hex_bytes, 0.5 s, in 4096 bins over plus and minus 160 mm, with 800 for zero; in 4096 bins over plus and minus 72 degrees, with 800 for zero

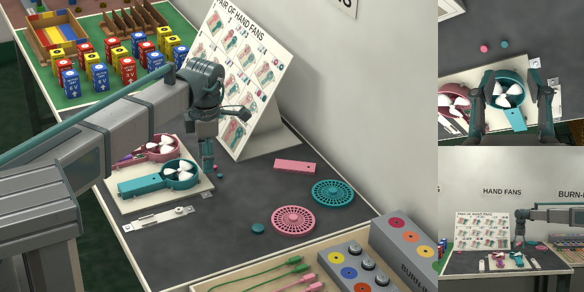R -41 1016 1384, 0 100 1, 18 1 -98, 48. Camera 1084, -1 58 82, 100 1 0

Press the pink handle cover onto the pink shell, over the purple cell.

EA27718077FC7FA95A7F0
